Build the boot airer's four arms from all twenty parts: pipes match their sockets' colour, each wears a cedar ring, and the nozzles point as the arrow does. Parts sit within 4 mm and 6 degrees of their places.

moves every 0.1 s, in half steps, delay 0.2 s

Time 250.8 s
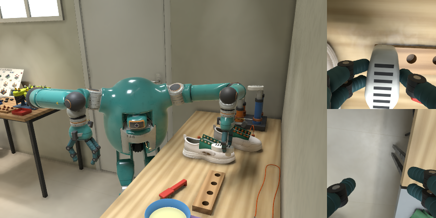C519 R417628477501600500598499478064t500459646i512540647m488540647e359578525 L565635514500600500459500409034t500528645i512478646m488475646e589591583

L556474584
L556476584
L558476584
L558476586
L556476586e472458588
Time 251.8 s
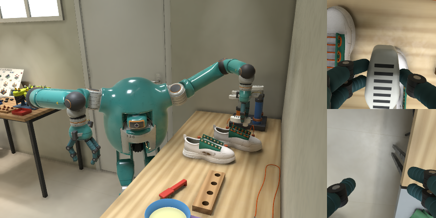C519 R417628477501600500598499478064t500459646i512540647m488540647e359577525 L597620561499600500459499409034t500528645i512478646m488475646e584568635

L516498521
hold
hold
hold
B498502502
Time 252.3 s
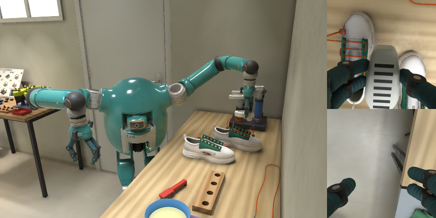C519 R417628477501600500598499478064t500459646i512540647m488540647e359578525 L604619572500600500459500409034t500528645i512478646m488475646e580566642

B490507507
B480515513
B471522520
B464527525
B459530527
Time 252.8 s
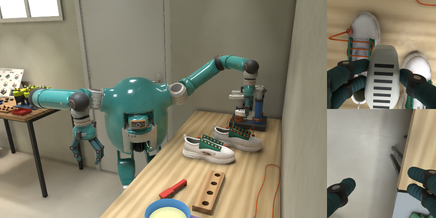C519 R422629480501600500598499480064t500459646i512540647m488540647e364578527 L606619578500600501461501408034t500528645i512478646m488475646e582566649

B459530527
B462528525
B468524522
L499500496500500500500 B475518517
B485511510
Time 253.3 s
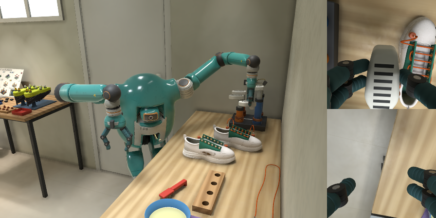C519 R448627503500600500600500490064t500459646i512540647m488540647e384578543 L622619619500600500471500404034t500528645i512478646m488475646e589566685

hold
L497498493
hold
hold
hold
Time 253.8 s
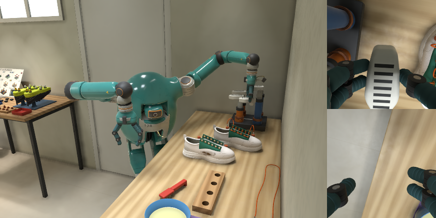C519 R456628511500600500600500493064t500459646i512540647m488540647e391578549 L626619632500600500474500403034t500528645i512478646m488475646e591566698

hold
hold
L503478505
L507454514
L512432521500502500500
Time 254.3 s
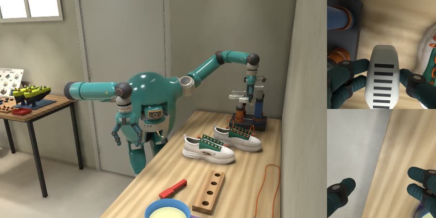C519 R456628511501600500600499493064t500459646i512540647m488540647e391578549 L625619632500600500474500404034t500528645i512478646m488475646e591566698

L516420528
L522418538500504500500
L528424549500506500500
L537440564500506500500e497500505
L542460575502506500500e488492509
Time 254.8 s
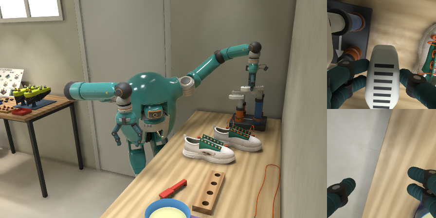C519 R456628511501600500600499493064t500459646i512540647m488540647e391578549 L629600639500600500472500404034t500528645i512478646m488475646e590564698

L545480582502506500500e478484514
L546494585500508498500
L548502585500508498500
L548506585500508500500
L545514580500506500500
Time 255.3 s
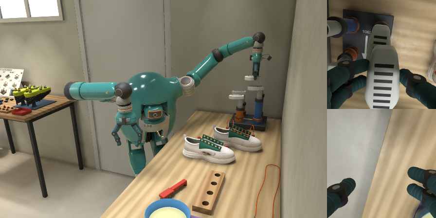C519 R456628511501600500600499493064t500459646i512540647m488540647e391578549 L639591657499600500467500406034t500528645i512478646m488475646e586562701

L543520573502506498500
L532520557502506498500
L520520537
L510512519
hold
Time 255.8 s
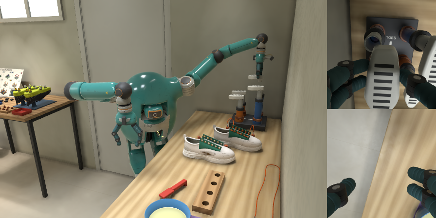C519 R456628511501600500600499493064t500459646i512540647m488540647e391578549 L652595680500600500460500408034t500528645i512478646m488475646e587564703

hold
hold
hold
L506506499502500502500
L511512498
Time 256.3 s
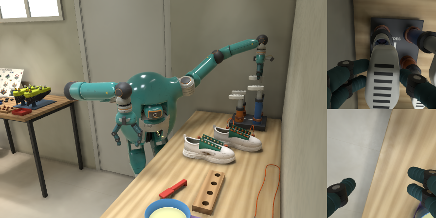C519 R456628511501600500600499493064t500459646i512540647m488540647e391578549 L654597683500600500460500408034t500528645i512478646m488475646e587565703

L513516497503500505500
L511514498
L504518499
L500520500
L500522500
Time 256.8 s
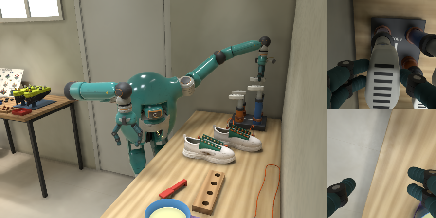C519 R456628511501600500600499493064t500459646i512540647m488540647e391578549 L656600682497600502460501408034t500528645i512478646m488475646e589566700

L500522500
L500518502499500496500
L498516502497500493500
L496510501495500493500
L498506500
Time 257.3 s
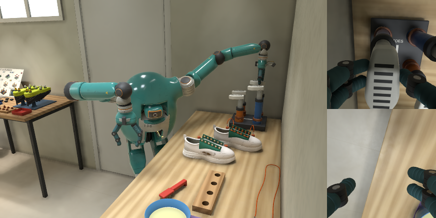C519 R456628511501600500600499493064t500459646i512540647m488540647e391578549 L656605683499600502460501408034t500528645i512478646m488475646e588567703

hold
hold
hold
hold
Lt500494499i500505499m500506499
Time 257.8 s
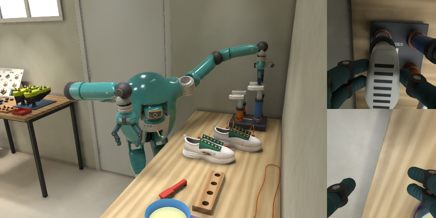C519 R456628511501600500600499493064t500459646i512540647m488540647e391578549 L656607682502600500460501408034t500528645i512478646m488475646e586567706

Lt500499500i500501500m500501500
Lt500502500i500498500m500498500
Lt500503500i500497500m500497500
Lt500503500i500496500m500496500
Lt500507500i500489500m500492500
Lt500505500m500492500
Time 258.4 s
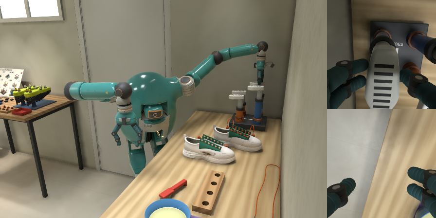C519 R456628511501600500600499493064t500459646i512540647m488540647e391578549 L656607683502600500460501408039t500531645i512476646m488473647e586567706

Li500492500
Li500496500
hold
hold
hold
L500500502497500493500t500495500i500505500m500505500
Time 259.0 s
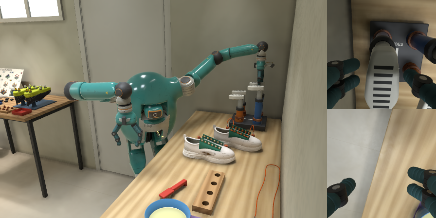C519 R456628511501600500600499493064t500459646i512540647m488540647e391578549 L656607683502600500460501408054t500536645i512466646m488465647e586567706

L498500502496500489500e482506525
L495498503496500489500t500495500m500505500
L498500502498500491500t500495500i500505500m500505500
Lt500495500i500505500m500505500
L500500500498502500500t500495500i500505500m500505500
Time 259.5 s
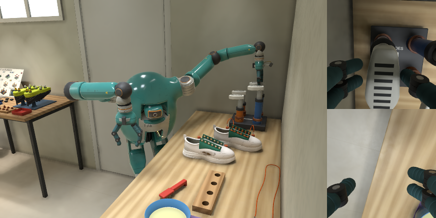C519 R456628511501600500600499493064t500459646i512540647m488540647e391577549 L655607683509600498460501408045t500531645i512470647m488469647e583568710

L500500502498510500500t500495500i500505500m500505500
L501500504498516502500t500500499i500505500m500501500
L501500504500520502500t500501500i500505500m500499500
L502500502500522500500t500496499i500502499m500503499
L502500502500522500500t500489498i500504499m500507499
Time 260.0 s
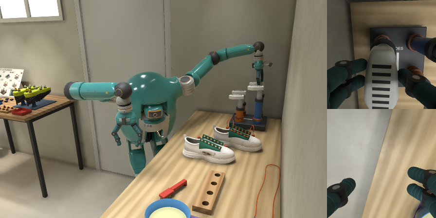C519 R456628511501600500600499493064t500459646i512540647m488540647e391577549 L655607683509599495452500412037t500528646i512476647m488473647e582568711

L503500503500520502500t500484496i500507498m500511498
L504498501503514505500i500509497m500511497
L504498499508504508500t500486496i500510497m500512497
L503496497508500510500
L503494497506500508500
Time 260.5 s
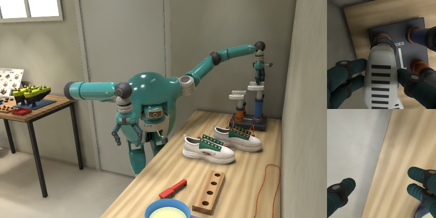C519 R456628511501600500600499493064t500459646i512540647m488540647e391577549 L656607684506600496438500421034t500526645i512476646m488474647e584569710

L502490498503500505500
L500484498502500502500
L500478498502496500500
L498476500502490500500
L498476500500488500500
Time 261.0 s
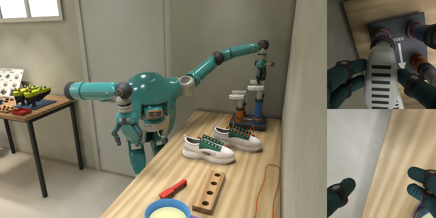C519 R456628511501600500600499493064t500459646i512540647m488540647e391577549 L656604683500600500439500421034t500526645i512476646m488474647e588568704

L498480500500484500500
L496482501500480500500
L489484502500476500500
L485488503500480500500e491500510
L485494503500486500500e491502512
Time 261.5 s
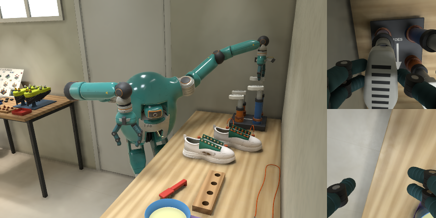C519 R456628511501600500600499493064t500459646i512540647m488540647e391577549 L656598683500600500452500413034t500526645i512476646m488474647e588565702

L491498502500492500500
hold
hold
L507506495502502500500
L514512491505502503500
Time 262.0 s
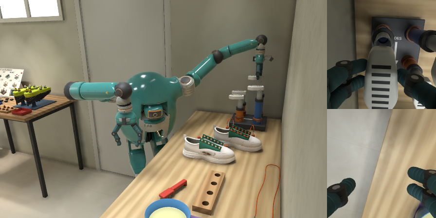C519 R456628511501600500600499493064t500459646i512540647m488540647e391577549 L653597684500600500460500408034t500526645i512476646m488474647e586565704

L514514491505502503500
L512514492506504501500
L507518497
L502522498
L498522500
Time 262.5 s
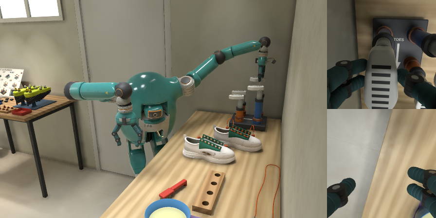C519 R456628511501600500600499493064t500459646i512540647m488540647e391577549 L656600682499600505458504409034t500526645i512476646m488474647e589566701

L498520502498500498500
L498518502497500495500
L498516502497500493500
L498512500497500493500
L500506500
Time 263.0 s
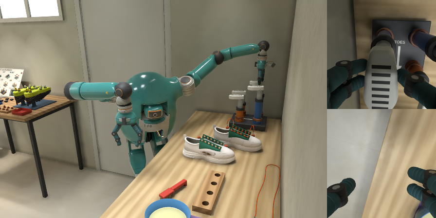C519 R456628511501600500600499493064t500459646i512540647m488540647e391577549 L656606682501600504458504409034t500526645i512476646m488474647e588567704

L500502500
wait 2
Lt500493498i500505499m500506499
Lt500499500i500501500m500501500
Lt500502500i500498500m500498500
Lt500503500i500497500m500497500
Lt500504500i500496500m500496500
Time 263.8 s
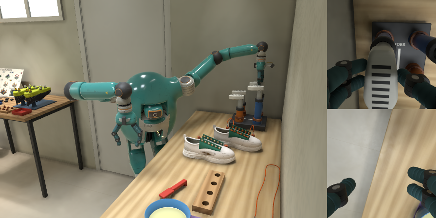C519 R456628511501600500600499493064t500459646i512540647m488540647e391577549 L656607682503600503458504409035t500526646i512476647m488473647e586567706

Lt500508500i500492500m500493500
Lt500508500i500491500
Li500493500
hold
Lt500501500
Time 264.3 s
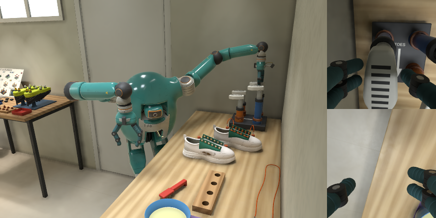C519 R456628511501600500600499493064t500459646i512540647m488540647e391577549 L656607682503600503458504409049t500534646i512468647m488467647e586567706

hold
hold
L500476500
L497450495
L486432482
L473428465
